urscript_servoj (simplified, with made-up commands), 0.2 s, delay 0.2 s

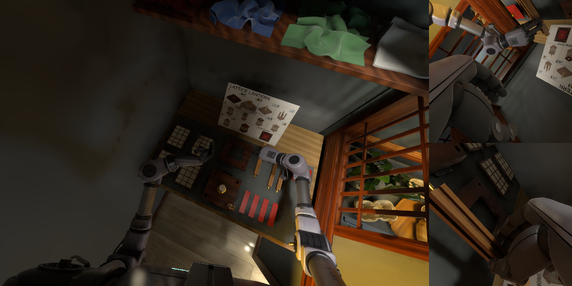R joints 8 18 66 -115 60 73, 490 -232 115, 31 0 -95, 25 96 8, 16, tips 15 32 124, 22 63 125, 5 63 125, -11 40 60, -27 38 55. L joints -14 7 114 -96 57 -4, 430 75 401, 91 -39 11, 34 89 31, 42, tips 15 -18 125, 23 -76 125, 5 -76 125, -11 -40 66, -27 -38 59. Torso joints 712. Base. Camera 215 7 949, 36 5 -93, 13 -99 0
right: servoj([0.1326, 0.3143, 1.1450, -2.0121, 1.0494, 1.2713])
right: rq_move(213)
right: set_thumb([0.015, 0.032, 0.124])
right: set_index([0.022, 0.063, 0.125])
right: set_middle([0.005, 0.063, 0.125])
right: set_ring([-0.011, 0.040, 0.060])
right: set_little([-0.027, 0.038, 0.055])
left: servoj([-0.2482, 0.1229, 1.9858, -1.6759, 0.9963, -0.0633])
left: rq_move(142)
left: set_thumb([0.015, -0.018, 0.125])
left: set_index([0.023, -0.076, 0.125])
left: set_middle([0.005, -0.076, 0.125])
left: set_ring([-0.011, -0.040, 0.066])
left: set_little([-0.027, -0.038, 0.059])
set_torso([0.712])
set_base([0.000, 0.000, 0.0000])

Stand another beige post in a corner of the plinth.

right: servoj([0.2401, 0.1978, 1.3005, -2.1588, 1.2106, 1.5348])
right: rq_move(251)
right: set_thumb([0.018, 0.059, 0.112])
right: set_index([0.021, 0.048, 0.119])
right: set_middle([0.005, 0.048, 0.119])
right: set_ring([-0.011, 0.041, 0.057])
right: set_little([-0.027, 0.039, 0.053])
set_base([0.000, 0.000, -0.0002])
